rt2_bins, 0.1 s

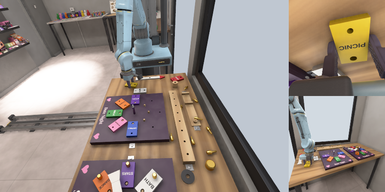R 452 -100 -7, 1 0 -100, -95 33 -1, 43. Base. Camera 1169 35 471, -78 -6 -62, 1 99 -10

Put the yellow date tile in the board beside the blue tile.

0 128 128 134 128 128 128 119 128 128 128
